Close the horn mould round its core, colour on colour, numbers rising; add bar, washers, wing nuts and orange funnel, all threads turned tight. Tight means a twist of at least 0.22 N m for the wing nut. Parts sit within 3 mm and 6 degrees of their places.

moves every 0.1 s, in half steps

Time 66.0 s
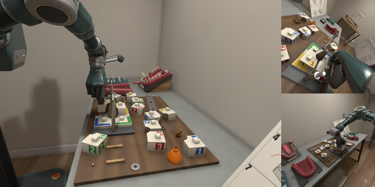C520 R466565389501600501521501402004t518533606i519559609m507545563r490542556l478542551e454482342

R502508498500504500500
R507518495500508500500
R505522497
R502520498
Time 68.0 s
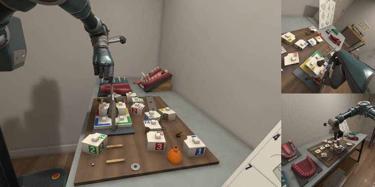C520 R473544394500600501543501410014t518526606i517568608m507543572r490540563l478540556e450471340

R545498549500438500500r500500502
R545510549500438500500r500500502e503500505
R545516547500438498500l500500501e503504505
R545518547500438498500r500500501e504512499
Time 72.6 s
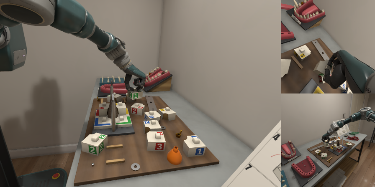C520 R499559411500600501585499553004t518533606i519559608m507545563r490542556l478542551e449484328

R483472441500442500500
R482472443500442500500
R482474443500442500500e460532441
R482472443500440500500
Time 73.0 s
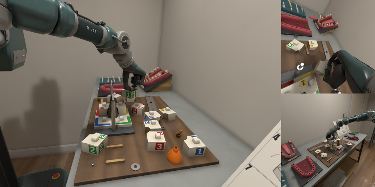C520 R497554400500600501559499580004t518533606i519559608m507545563r490542556l478542551e439488312

R481472438500438500500
R481470438500436500500
R481470440498436500500
R482474443498440500500
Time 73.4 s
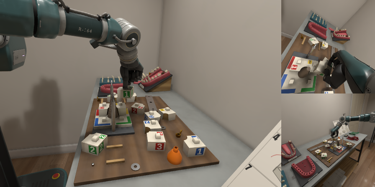C520 R493547384501600501512499599004t518533606i519559608m507545563r490542556l478542551e433493305

R484482447500446500500
R485498455500454502500
R488530470498466502500
R493560483498478500500e509510507
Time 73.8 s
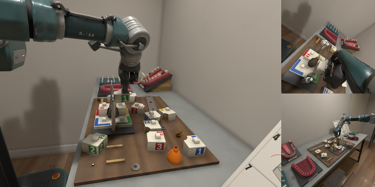C520 R491550376500600501482499598004t518533606i519559608m507545563r490542556l478542551e433495305

R495572493
R496566499
R496550501
R496530501
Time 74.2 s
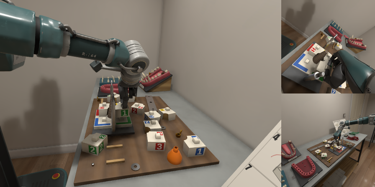C520 R491563375500600501480499598004t518533606i519559608m507545563r490542556l478542551e434498306

hold
hold
R498498500
hold
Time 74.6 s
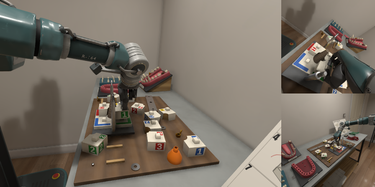C520 R491564375501600501480500598004t518533606i519559608m507545563r490542556l478542551e434499306

R498498502
hold
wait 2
R491508505500502500500
R487516508500504500500
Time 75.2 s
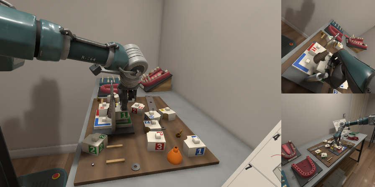C520 R490566376500600501481499598004t518533606i519559608m507545563r490542556l478542551e434499306

R489522506500504500500
R493520503
R498512502
R498502502
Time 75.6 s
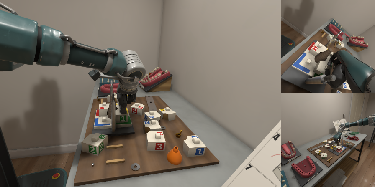C520 R489569376500600501482499598004t518533606i519559608m507545563r490542556l478542551e434500306

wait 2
Rt500503499i500495498
R496498501t501500500i500499500
Rt500499500i500501500
R498494500t500498500i500502500
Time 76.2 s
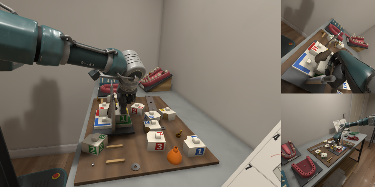C520 R489569376500600501482499598005t517532607i518560609m507545563r490542556l478542551e434500306

R500482498500504500500t500497500i500503500
R507472495500508500500t500497500i500503500
R520478489498516500500t500495500i500506499m500499504r500500503l501498502
R538490479498528500500t500497500i499505499m500498507r500499504l500499503e498492500
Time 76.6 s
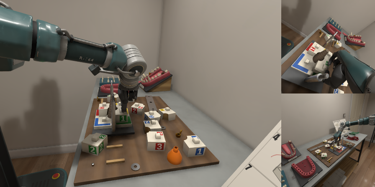C520 R491565374500600500489500599011t517528606i518564608m507544563r490542557l478542551e434499305

R555500470500542500500m500499509r500497505l501498506e496496497
R565504461500550498500r500499505l500499504e498502498
R569506458500554500500m500501504r500500504
R571504458500556500500m500501502r500501503l500500502
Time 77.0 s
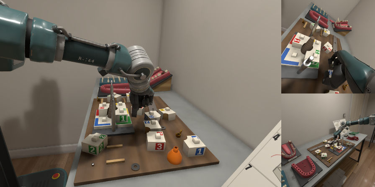C520 R505566366500600501524500597014t517527606i517568608m507543572r490540563l478540557e433499305

R571506460498554498500m500500502r500500502
R571506460498554498500r500500502l500500502e510496512
R571504458500554498500e516492517
R571504458500556498500
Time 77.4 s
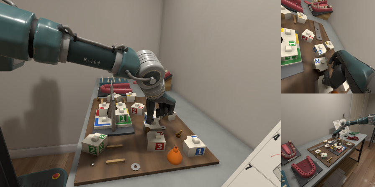C520 R520567358500600501557500582014t517527607i517568608m507543574r490540565l478540559e436498307

R571504458498556500500l501499501
R571504460498554500500
R571504460498554498500
R567506460498554498500
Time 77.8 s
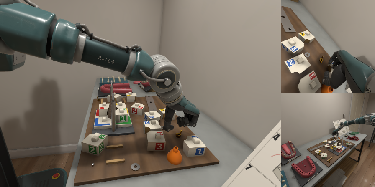C520 R538569348500600501588500548014t517527607i517568608m507543574r490540566l479539560e441497314

R558504466498546500500
R549502473498538500500
R533502481498528500500
R518500489498518498500
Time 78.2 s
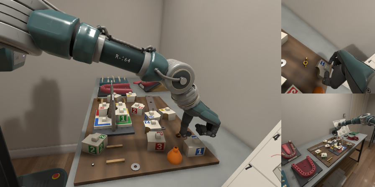C520 R549570341500600501598500521014t517527607i517568608m507543574r490540566l479539560e448498322

R507498497
hold
R496498501500500500500
hold
R495498503
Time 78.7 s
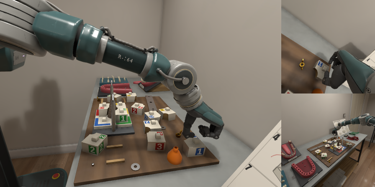C520 R551570340500600501599500517014t517527607i517568608m507543574r490540566l479539560e448498323

R495498503
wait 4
R494498501
hold
R494496501
hold
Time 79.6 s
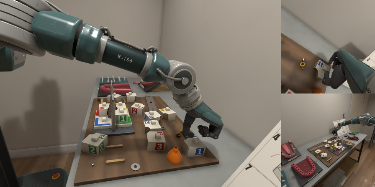C520 R550570340500600501599500517014t517527607i517568608m507543574r490540566l479539560e448498323

hold
R497508504t500503500i500497500
R497518504500502500500t500505500i500495500
R497522504i500495500
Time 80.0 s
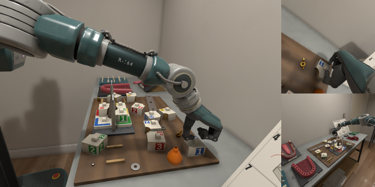C520 R550573340500600501599500516009t517530607i518564608m507543574r490540566l479539560e449499324

R495518503i501495500
R495508503498500498500i501495500
Rt500501500i501495500
R496498501t500498500i500499500
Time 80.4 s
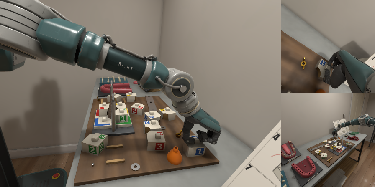C520 R551575341501600500599499516005t517531607i518560608m507543574r490540566l479539560e449500324

Rt500501498i500498498m500500499r500500499l500500499
Rt501505497i501495497m500500497r500500497l500500498
Rt501507497i501494497l501500497
R493494503i501494497m500500497r500500497
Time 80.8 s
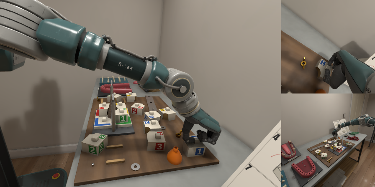C520 R551575341501600500599499516004t518532606i519559607m507543572r490540564l479539558e449500324

R491482503500502500500t500507497i501492496m500500497r500500497l501501497
R485468506500506500500t500507497m500500497r500500497
R468458511500516500500m500500497r500500497l500500498e480474471
R449456518500526500500m500500497r500500497l500500498e470474457
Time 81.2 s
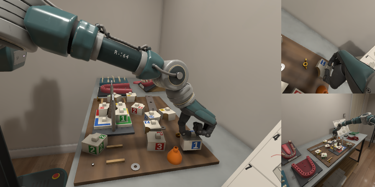C520 R547570342500600500599500511004t518533606i518559608m507543568r490540560l479539555e446496320

R433452526500534500500e463480452
R422448533500542500500m500500497r500501497l500501498e462482456
R418444532500546500500
R416444532500546500500
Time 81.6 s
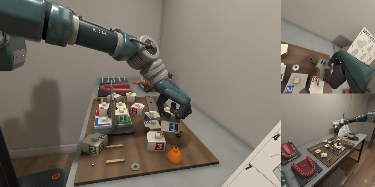C520 R532559348501600501598499482004t518533606i518559608m507543565r490541557l479540552e438491310

R416446532500546502500m500501498r499501499l500501499
R416448532500546502500
R416448532500546502500
R416448532500546502500r500502499l500501499e499472506
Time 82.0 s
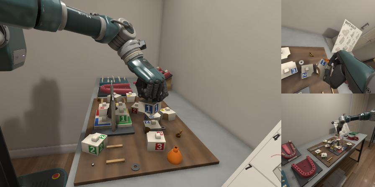C520 R512547355502600501584499446004t518533606i518559608m507544563r490542556l478541551e434488307

R416448534499544504500
R416446534499544504500
R414448533499546504500
R414452533499546504500e512462526
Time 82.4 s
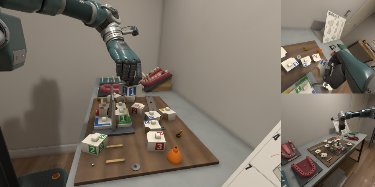C520 R494536362502600501561500421004t518533606i518559608m507544563r490543556l478542551e435482310

R412464535499548504500
R410482535499548504500
R416520534499544504500
R427556529499540504500e523494532
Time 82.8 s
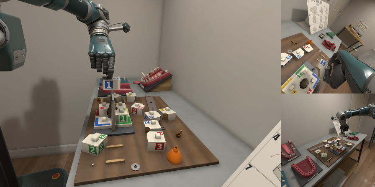C520 R476536369502600501532500405004t518533606i518559608m507544563r490543556l478542551e439477316

R446588520499530504500e524500530
R466604513500518502500e526518526
R483602507502508502500e524538516
R491586505e519544509
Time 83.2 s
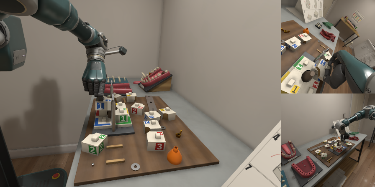C520 R470557371501600501520501402004t518533606i518559608m507544563r490543556l478542551e445480322

R496558501
R498534502500500500500
R496514501
R498504502
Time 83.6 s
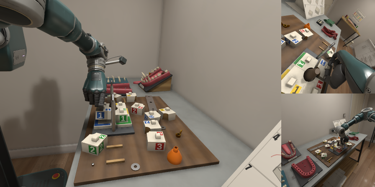C520 R470564371500600501520500402004t518533606i518559608m507544563r490543556l478542551e447485324

R498498502
hold
hold
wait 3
R500498502
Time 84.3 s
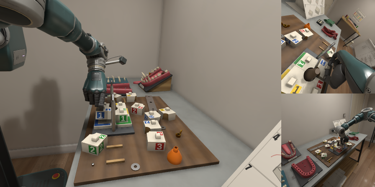C520 R470564371500600501520501402004t518533606i518559608m507544563r490543556l478542551e447485324

hold
hold
hold
R501510504500496500500
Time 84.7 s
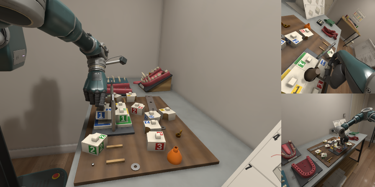C520 R471564371500600501520501402004t518533606i518559608m507544563r490543556l478542551e447485324

R505522507500494500500
R503526507500496500500
R499522504
R498512502
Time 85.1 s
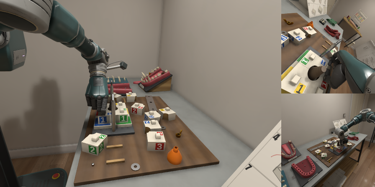C520 R471569372500600501523501403004t518533606i518560608m507544563r490543556l478542551e448487325

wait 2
Rt500503498i501495498
R500500502t501500500i500499500
Rt500499500i500501500
R500496502t500498500i500502500
R498480500t500497501i500502500
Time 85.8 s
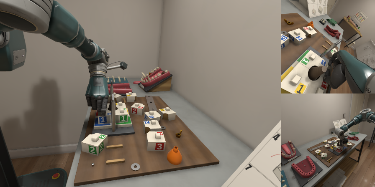C520 R472569372500600501523501403006t518532606i518561608m507544563r490543556l478542551e448487325

R498458500t500496501i500503500
R496428501t500495501i499506500m500499504r500498504l500499503e484468485
R498406502500498500500t499497500m500499506r500499503e480456487
R506402501498490500500m500500506r500498507l501498506e478462483
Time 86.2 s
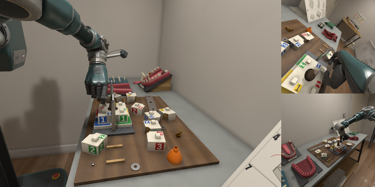C520 R472555372500600501524501403013t518527607i517567608m507543566r490542558l478541553e445481323

R518416499498480500500m499500506r500499504l500499503e479474481
R535456495500466500500m499500505r500500504l500500503e481490479
R552494494500454500500m500500504r500500502l500500502
R560520493500446500500r500500502
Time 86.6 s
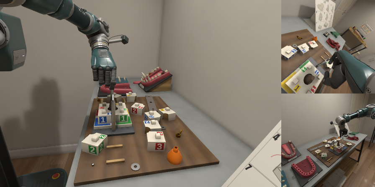C520 R480545371500600501546501411014t517526607i517568608m506543573r490541563l478540557e441478318

R564534492500440498500r500500502
R566538492500438498500m500500501r500500502l501500501
R566538492500438498500r500499501e481540465
R564538494500438498500r500499501
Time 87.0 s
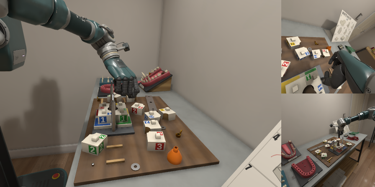C520 R494552369500600501581501441014t517526607i517568608m506543574r490541566l479540559e438484312

R564540492500438498500l500499501
R566540492502438498500e484538475
R566538492502440498500
R562536493502444498500
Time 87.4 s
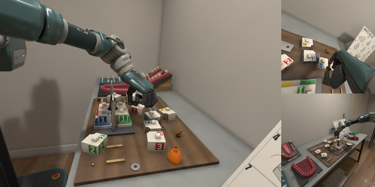C520 R509561367499600500599501483014t517527607i517568608m506543574r490540566l478539559e435491307

R554532494502448498500
R541526496501460496500
R529522498501472496500
R514524500502486498500
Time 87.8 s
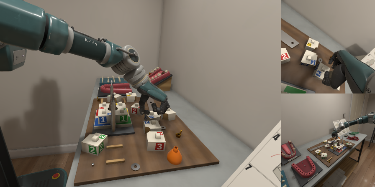C520 R519567366501600500599499514014t517527607i517568608m506543574r490540566l478539559e436494308

R502524500502496500500
R496516501
hold
hold
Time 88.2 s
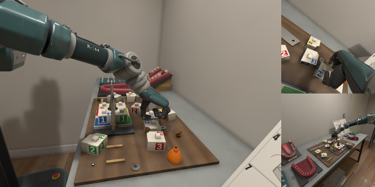C520 R520570366500600501599500515014t517527607i517568608m506543574r490540566l478539559e437495309

R498498502
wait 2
R497510504500498500500t501503500i501497500
R495520503498496498500t501505500i501495500
R496522501i501495500
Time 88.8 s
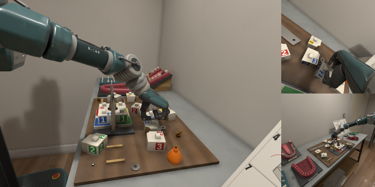C520 R520572366500600501599499516012t517528607i518566608m506543574r490540566l478539559e437496309

R498518502i500495500
R498510502i500495500
R498502502500500500500t500499500i501495500
Rt500498499i500499499
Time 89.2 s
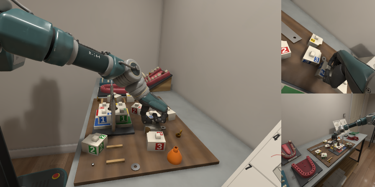C520 R520575366501600501599499517006t518531607i518560609m506543574r490540566l478539559e438496309

Rt500502498i500498498m500500499r500500499
Rt500506497i500496497m500500497r500500497l501500498
Rt500507497i501493496
R496494499m500500497r500500497l501501497
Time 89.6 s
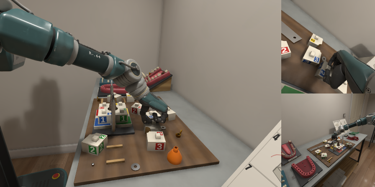C520 R520575366501600500599499517004t518532606i518559607m506544572r490540564l479539558e438496309

R496480499t501506497i502491496m500500497r500500497
R498458502m500500497r500500497l501500498e496484497
R495428503500496500500t500506497m500500497r500500497l500500498e487474490
R491402503500488500500m500500497r500500497l500500498
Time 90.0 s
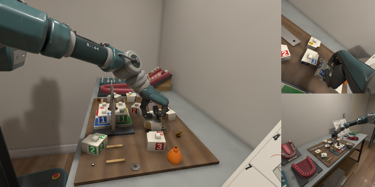C520 R520569366501600501598499517004t519532606i519559608m507544569r490540561l479540556e436493308

R484396502500474500500
R475404504500460500500m500500497r500501497l500501498
R469426505500446500500
R463446504498436500500
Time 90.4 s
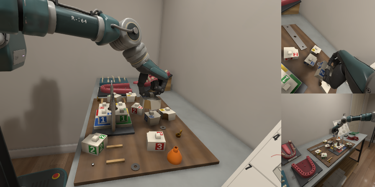C520 R516548367501600501592499540004t518533606i519559608m507544565r490541558l479540553e430491302

R461466506500428500500m500501498r499501499l500501498
R459478506500426502500
R459484506500424500500e500500500
R459484506500424500500r500502499
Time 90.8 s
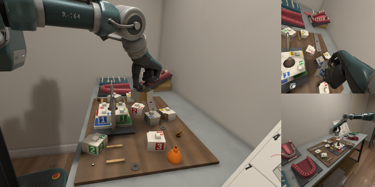C520 R507541367501600501553499585004t518533606i519559608m507545563r490542556l478541551e428492300

R459484506500424500500
R457486506500424502500
R457486506498424502500
R459486506498426500500e525488524
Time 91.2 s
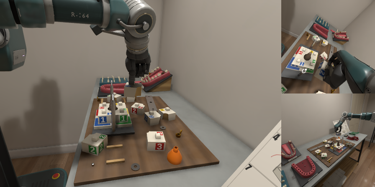C520 R498538368501600501499499600004t518533606i519559608m507545563r490543556l478542551e431492303

R458486508500426500500
R456484508500424502500
R457486506498424502500
R459486506498424502500
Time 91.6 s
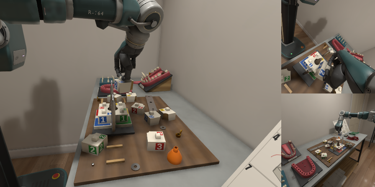C520 R489535370501600501446500584004t518533606i519559608m507545563r490543556l478542551e437490309

R459486506498424502500e525488532
R457486506498426500500e524486530
R457484506498426500500e520488527
R457488506498426500500e518490525
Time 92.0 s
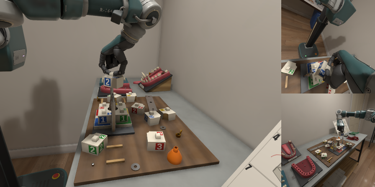C520 R480532371501600501409500542004t518533606i519559608m507545563r490543556l478542551e441487315

R459502506498426500500e517496523
R461520506498430502500e515506519
R467552505498442502500e514516514
R475580502500456500500e509520507
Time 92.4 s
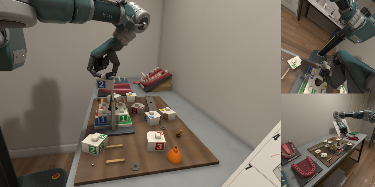C520 R473537372501600500400501492004t518533606i519559608m507545563r490543556l478542551e444488318

R484586502500474500500
R491576503500490500500
R496556501500498500500
R498536502
